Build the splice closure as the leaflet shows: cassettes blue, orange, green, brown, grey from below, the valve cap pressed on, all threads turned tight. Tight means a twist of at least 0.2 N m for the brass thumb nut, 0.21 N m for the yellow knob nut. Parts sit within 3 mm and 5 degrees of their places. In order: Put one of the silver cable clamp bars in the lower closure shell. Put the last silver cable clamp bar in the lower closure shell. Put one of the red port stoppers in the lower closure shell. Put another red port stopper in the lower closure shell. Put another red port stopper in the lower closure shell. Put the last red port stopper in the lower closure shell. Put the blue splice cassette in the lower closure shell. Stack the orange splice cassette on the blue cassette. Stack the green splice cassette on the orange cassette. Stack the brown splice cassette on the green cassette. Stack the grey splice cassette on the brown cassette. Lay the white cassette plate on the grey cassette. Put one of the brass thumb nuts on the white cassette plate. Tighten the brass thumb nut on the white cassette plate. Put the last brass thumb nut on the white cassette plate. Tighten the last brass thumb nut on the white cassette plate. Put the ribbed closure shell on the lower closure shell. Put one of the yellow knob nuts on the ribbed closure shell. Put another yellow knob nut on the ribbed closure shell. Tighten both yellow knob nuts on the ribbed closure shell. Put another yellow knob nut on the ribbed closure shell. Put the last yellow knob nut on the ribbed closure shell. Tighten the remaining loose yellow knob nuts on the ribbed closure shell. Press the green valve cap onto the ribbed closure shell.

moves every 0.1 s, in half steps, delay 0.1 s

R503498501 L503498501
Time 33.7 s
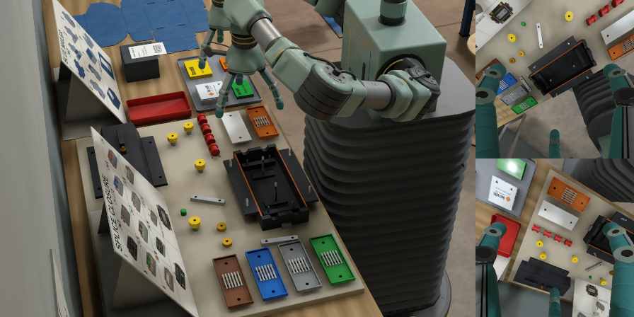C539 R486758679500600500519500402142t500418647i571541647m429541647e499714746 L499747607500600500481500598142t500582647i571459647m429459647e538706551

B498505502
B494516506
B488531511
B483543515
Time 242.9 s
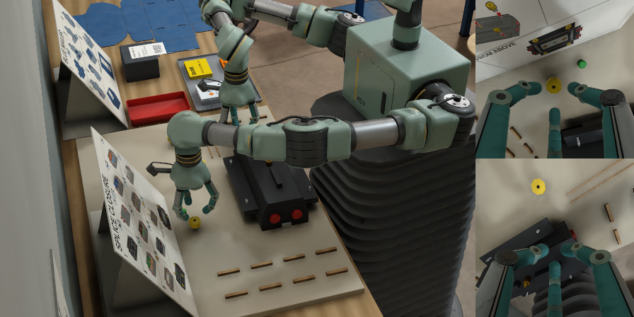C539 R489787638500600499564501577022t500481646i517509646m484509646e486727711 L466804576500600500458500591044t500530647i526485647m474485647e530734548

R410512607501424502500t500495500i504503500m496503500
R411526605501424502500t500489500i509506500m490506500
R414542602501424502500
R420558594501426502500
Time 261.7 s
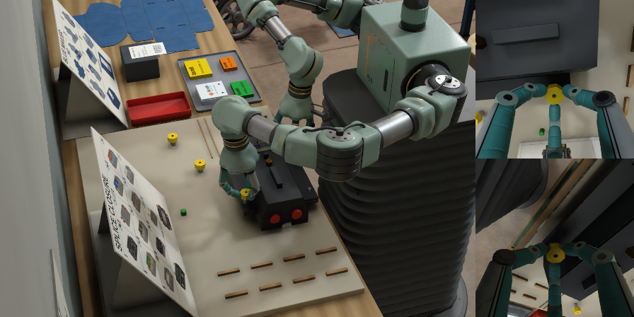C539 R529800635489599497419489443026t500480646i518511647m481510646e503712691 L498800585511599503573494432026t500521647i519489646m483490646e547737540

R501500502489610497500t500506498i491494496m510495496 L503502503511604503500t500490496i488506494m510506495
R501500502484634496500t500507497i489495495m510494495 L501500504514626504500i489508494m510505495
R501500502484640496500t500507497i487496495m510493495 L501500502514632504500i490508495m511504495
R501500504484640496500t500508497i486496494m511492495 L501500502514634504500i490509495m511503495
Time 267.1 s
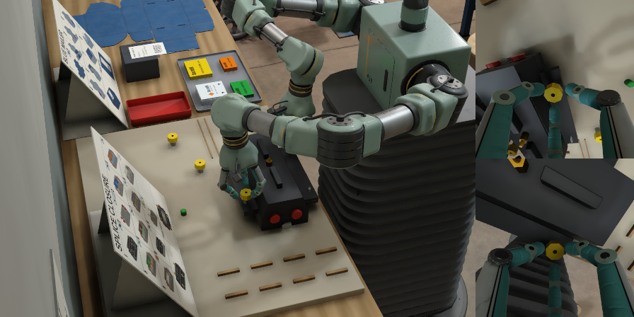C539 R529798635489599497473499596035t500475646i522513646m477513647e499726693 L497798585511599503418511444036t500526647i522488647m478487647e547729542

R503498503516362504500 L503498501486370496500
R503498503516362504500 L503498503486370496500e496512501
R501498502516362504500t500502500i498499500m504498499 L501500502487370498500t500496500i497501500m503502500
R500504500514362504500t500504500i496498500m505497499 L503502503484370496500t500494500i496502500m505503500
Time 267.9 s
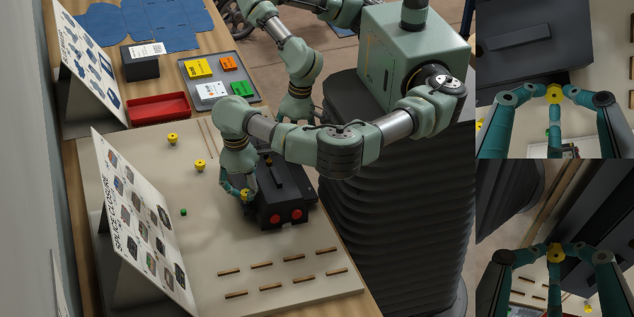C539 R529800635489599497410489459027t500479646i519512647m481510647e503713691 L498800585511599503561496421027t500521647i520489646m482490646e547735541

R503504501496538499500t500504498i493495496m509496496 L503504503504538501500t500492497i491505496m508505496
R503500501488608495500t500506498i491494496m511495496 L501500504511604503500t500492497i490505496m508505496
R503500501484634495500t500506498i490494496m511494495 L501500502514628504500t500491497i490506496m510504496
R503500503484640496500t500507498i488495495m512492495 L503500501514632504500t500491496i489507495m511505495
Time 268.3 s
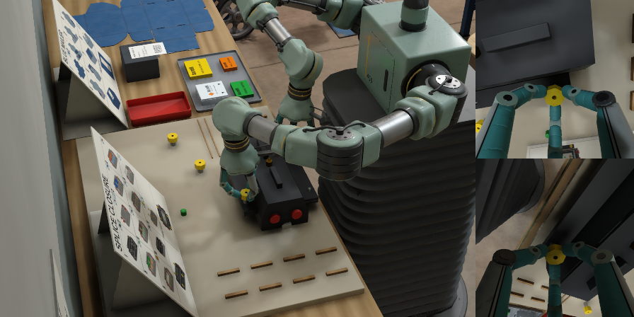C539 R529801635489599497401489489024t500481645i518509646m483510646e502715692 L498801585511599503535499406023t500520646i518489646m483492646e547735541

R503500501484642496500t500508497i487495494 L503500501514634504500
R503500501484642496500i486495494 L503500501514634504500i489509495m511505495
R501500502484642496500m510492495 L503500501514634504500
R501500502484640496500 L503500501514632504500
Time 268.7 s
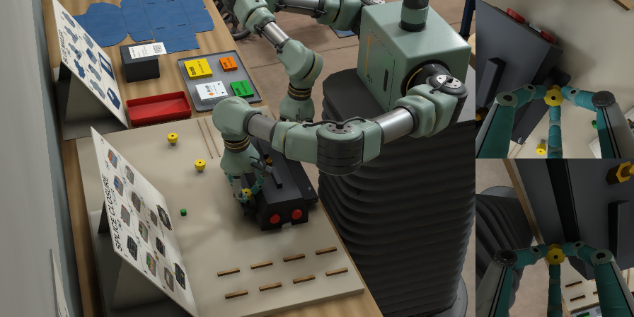C539 R529801634489599497428494569023t500481646i519509646m484509646e500722692 L498801585510599503456507411023t500518645i517488646m483491646e547732541

R501500504484640496500e485554511 L503500501513632502500i489510494m513505494
R501500504482640497500i485496494m509493496 L503500501513632502500
R501500504482640497500 L503500501513632502500
R501500504484640496500 L503500501516632504500
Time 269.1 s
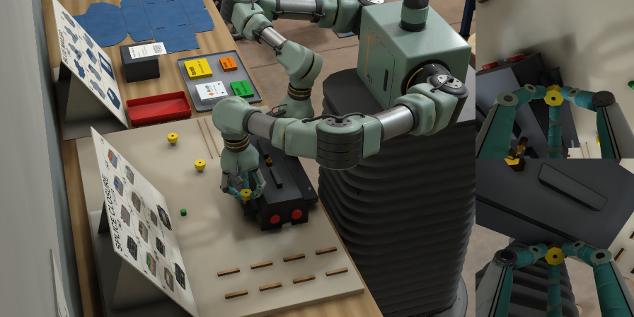C539 R529801635489599497506504600023t500480646i518509646m483507645e497731694 L498801586511599502405511471023t500518645i517488646m483490646e546729542

R503500501484640496500 L502500499516632504500
R503500501484640496500i487498494m510496496 L502500499516632504500
R503500501484638496500 L502500499514632504500t500494498i491511495m515505493
R501500504484638496500 L502500499514632504500
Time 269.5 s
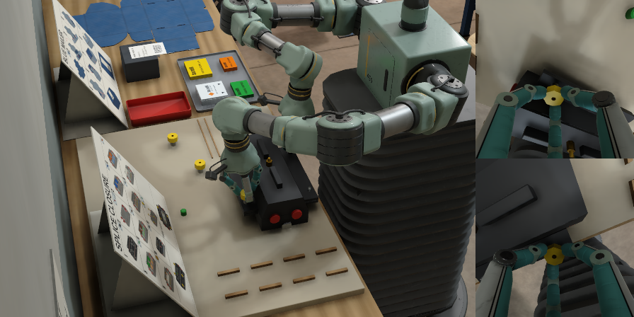C539 R529801634489599497573510568023t500479646i517509646m482507645e496737694 L498801586511599503409508541023t500518645i516488646m482491647e547728542

R501500504484640496500 L502500499514632504500
R503498503484640496500t500510495i489497496 L499500498514632504500
R503498503486640496500 L499500498513632502500
R503500501486638496500e503562495 L500500500513632502500
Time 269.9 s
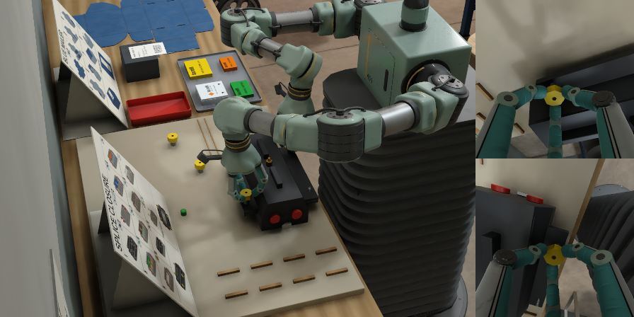C539 R529801634489599497599511488024t500479646i516510645m481507646e496746694 L498801586510599503466501594023t500519646i517489645m482491647e547727543

R503500501484638496500i491496497m513497495 L498500501513632502500
R503500503484638496500 L498500501516632504500t500491497i492509496m516503493
R503500503484634496500 L498500501514628504500
R503500503489596497500 L498500501511592503500
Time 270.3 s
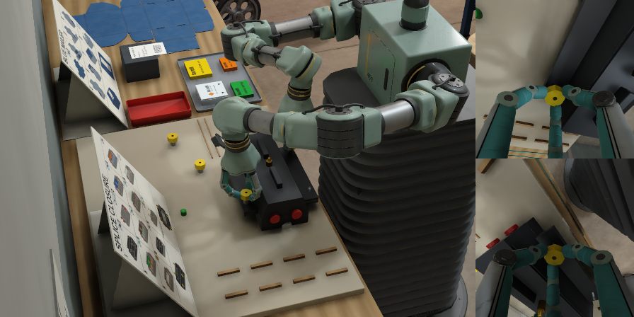C539 R529801634489599497556503417023t500480646i516510645m481508647e497756693 L498801585511599503545493589023t500520647i517490645m483492646e547725543

R503498501496550499500 L499500503504550501500
Rm514495494
hold
hold
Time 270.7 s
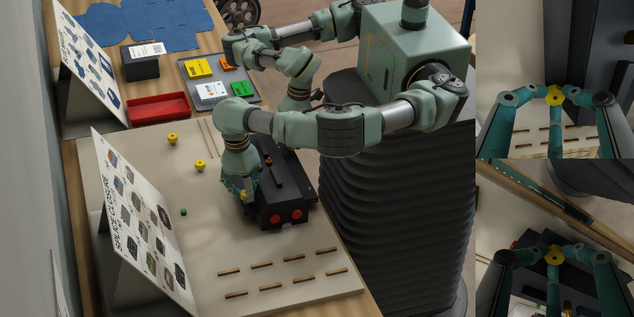C539 R529801634489599497526500403025t500480646i516511645m480508647e497761692 L498801585511599503570490571024t500521647i518491645m483492646e547724544

Rt500505498i495497498m508497497 Lt500495498i496504498m508501497
Rt500501500i499500500m501500500 Lt500499500i499500500m501500500
Rt500499500i501501500m499501500 Lt500501500i501499500m499499500
Rt500497500i502501500m498501500 Lt500503500i502499500m498499500
Rt500497500i503501500m498502500 Lt500504500i503498500m497498500
Li503498500
Rt500499500 Lt500502500i501500500m498498500
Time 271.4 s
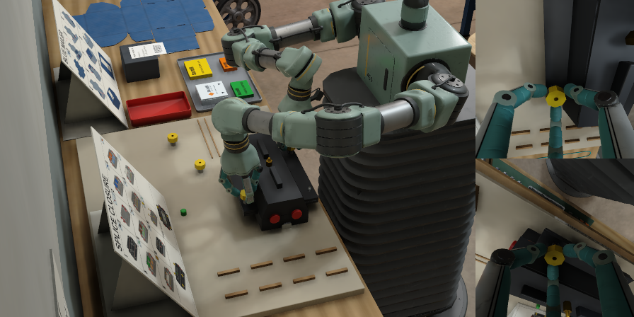C539 R529801635489599497526500404030t500477646i519512646m478510647e497760692 L498801585511599502570490571031t500525647i520489645m479490647e546724544

R503498503t500498500i502501500m499502499 Lt500501499i501500500
Ri502500500 Li501499501m499498500
Rt500498501i503500501m500502500 Lm499498500
R501494502503478501500m500502500e495482506 L503494501498480501500
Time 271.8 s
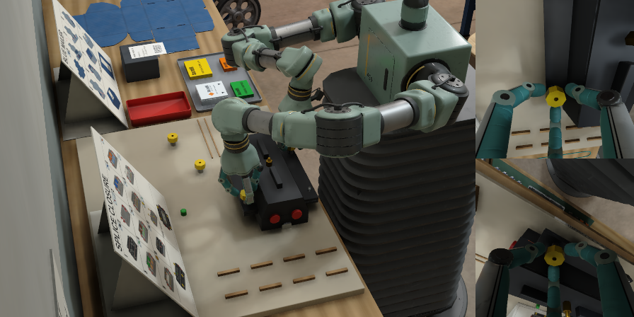C539 R529801635489599497526500404034t500475646i521513646m477512646e497760692 L498801585511599502570490571034t500526646i521488646m478488647e546724544

R503488501507434502500 L501488502494436500500
R505482503511392503500 L500482500489398497500i501499500
R505482503514368504500 L498480501486376496500
R505486503516362504500 L500486500486370496500
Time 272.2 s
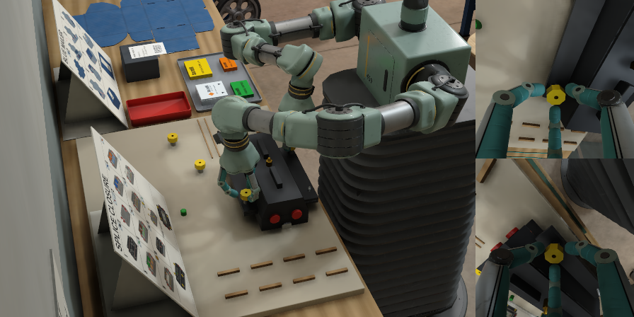C539 R529799635489599497572506431035t500475647i522513646m477513647e496752692 L497799585511599503526494596036t500526646i522487646m478487647e547724544

R503492503516362504500 L501494502486370496500
R503496501516362504500 L503496501484370496500
R501498502516362504500 L503496501484370496500
R501498502514362504500 L503496503485370498500
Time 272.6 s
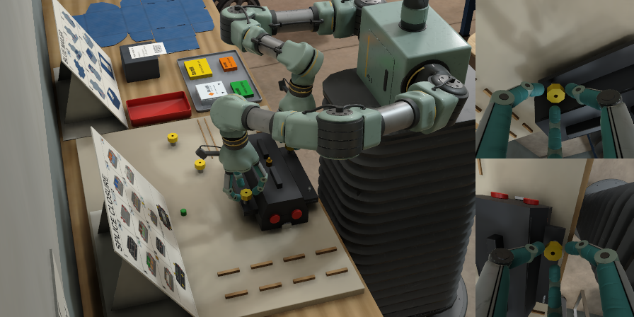C539 R529799635489599498599511511035t500475647i522513646m477513647e496741693 L497798585511599503449504586036t500526646i523487646m478487647e547725543

R501498502514362504500 L503498503487370498500
R503498501516362504500 L503498503487370498500
R503496501516362504500 L503498501486370496500e495506504
R503496501516362504500 L501498502486370496500
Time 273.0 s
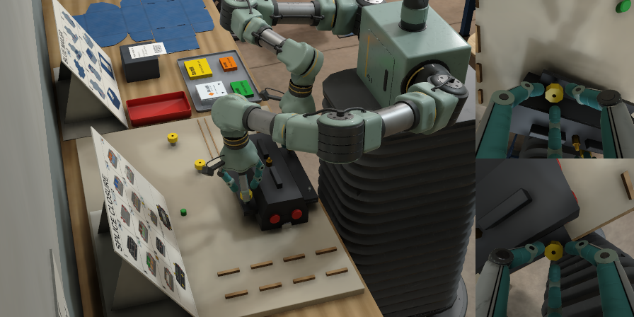C539 R529799635489599498556508583035t500475647i522513646m477513647e497732693 L497798585511599503403510522036t500526646i523487646m478487647e547727542

R503498503514360504500 L501498502484370496500
R501498504516360504500 L501498504484370496500
R501498504516360504500 L503496501486370496500
R501496502516362504500 L503496501486370496500
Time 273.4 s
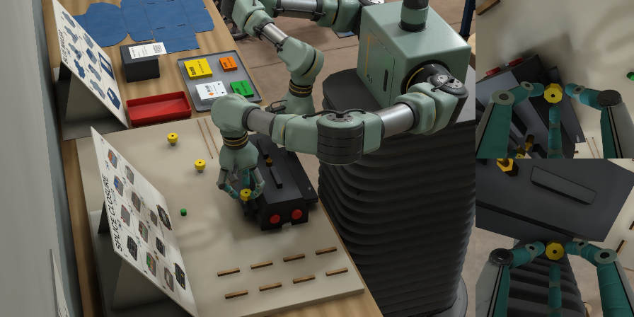C539 R529799635489599497483501599035t500475647i522513646m477513647e498726693 L497798585511599502412511453036t500526646i523487646m478487647e547728542

R503498501514362504500 L503498501486368496500
R503498501514362504500 L503498503484370496500
R501498502516360504500 L503500503484370496500
R501500502516360504500t500506500i496498500m504497500 L503502503485370498500t500495500i496502500m504502500
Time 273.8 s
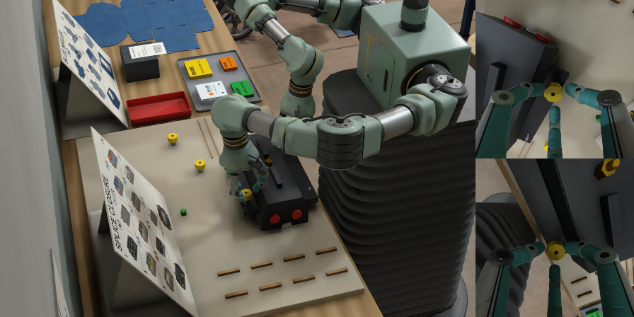C539 R529799635489599497410491542035t500475647i522513646m477513647e501717692 L497798585511599502484504401036t500526646i523487646m478487647e547730542

R501506502516362504500 L503506503487370498500
R500510500514362504500i496498500m504498500 L503508501487370498500i496502500m504502500
R500512500516362504500t500502499i498499499m502499499 L504510501486370496500t500496500i496502500m504502500
R498510501511404503500t500505498i494496498m506497498 L504510501491412497500t500497499i497502498m504502498
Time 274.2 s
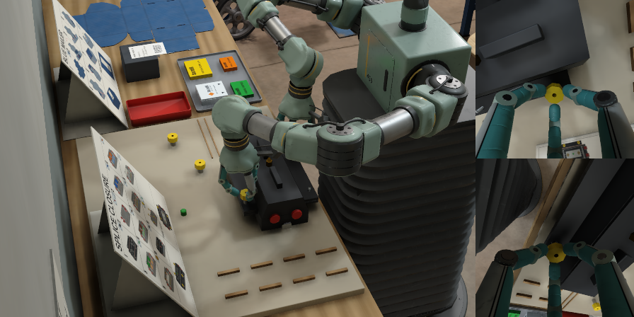C539 R529800635489599497406489468027t500480647i519512647m480511647e503713691 L497800585511599503552497415028t500522646i519489646m481489647e547733541

R501506502500494500500t500507497i491494496m509496496 L503506503500500500500t500495497i492505496m507504496
R501502502491578499500t500507497i491494496m510495496 L503502503509582503500t500494497i492505496m507504496
R501500504484626496500t500508497i491495496m510494496 L501500504514628504500t500492497i490506496m509505496
R501500502484640496500t500508497i489495495m511493495 L501498502514640504500t500494498i492506497m508503497
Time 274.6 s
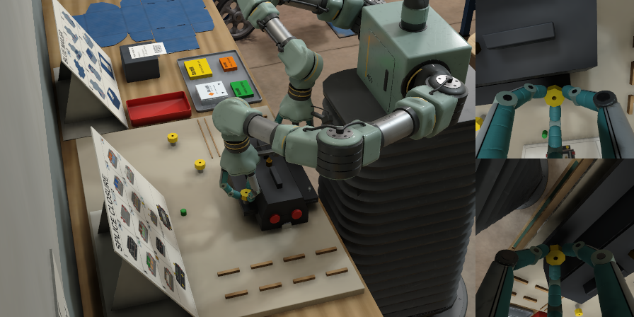C539 R529801634489599497403488478024t500482646i518510646m482511646e503714691 L498801585510599503539499408024t500520645i518489646m483491645e547734541

R501500504484642496500i487495494m511492494 L501498502514642504500t500493498i491507496m509504497
R501500504484642496500m510492495 L503498501516642504500i490508495m511504495
R501500504484642496500 L503500501516642504500t500492497i488509494m512506495
R501500504484642496500 L503500501516640504500
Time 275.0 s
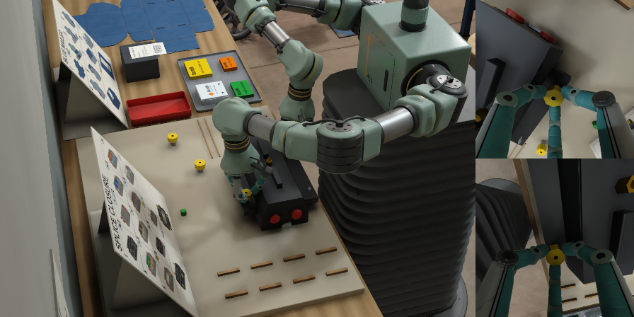C539 R529801634489599497420493560024t500481646i519510646m483510645e500720692 L498801585511599503454508412023t500518645i517488646m483490646e547731541

R501500504484642496500 L503498501514640504500
R501500504484642496500 L503498501514642504500i489510494m513505494
R501500504484642496500t500510496i486497494m508493497e486554510 L503500501516642504500
R503500503484642496500 L503500501516642504500
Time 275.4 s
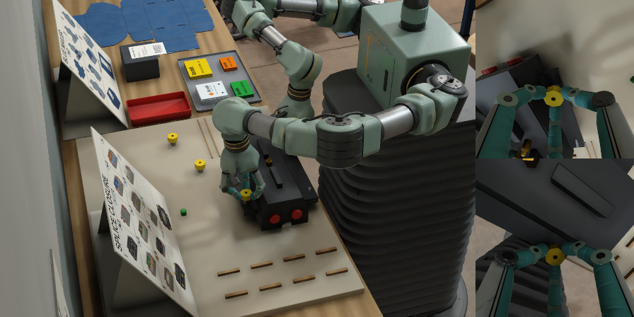C539 R529801634489599497494502600024t500481647i519509646m483509645e498728693 L498801586511599502403511480023t500518645i516488646m482490647e547729542

R503500503484642496500 L503500501516642504500i490511494m515505493
R503500503484640496500 L502498499516642504500
R503500503484640496500 L502500499516642504500
R503500503484642496500 L502500499516642504500
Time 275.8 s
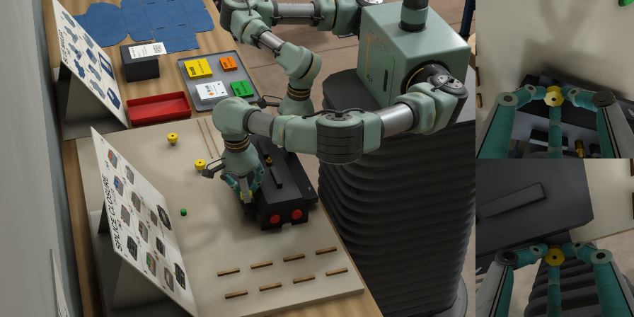C539 R528801634489599497563509577024t500480647i518509646m482509645e497735694 L498801586511599503416508554023t500518645i516488645m482491647e547728543

R503500503484642496500 L502500499516642504500i492511496m516504493
R504500501484642496500t500511495i489498496e497562499 L500500500516642504500
R504500501484642496500 L500500500516642504500
R503500501484642496500 L500500500516642504500
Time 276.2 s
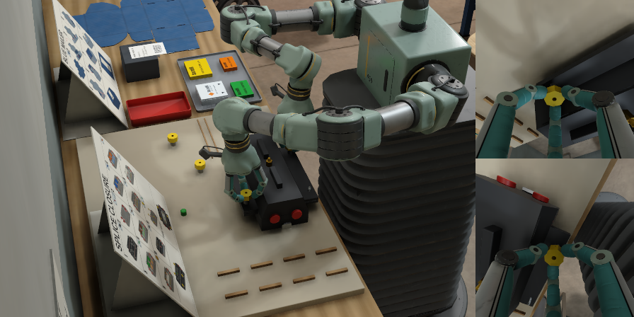C539 R529801635489599497599510490024t500480647i516509645m481508646e496747694 L498801586511599503499498600023t500519646i517489645m482491647e547726543

R503500501484642496500 L500500500516640504500
R503500501484642496500i491498497 L498500501514618504500
R502500499484642496500 L498500501509574501500
R502500499487620498500i492497498m511494495 Li491508495m514502493
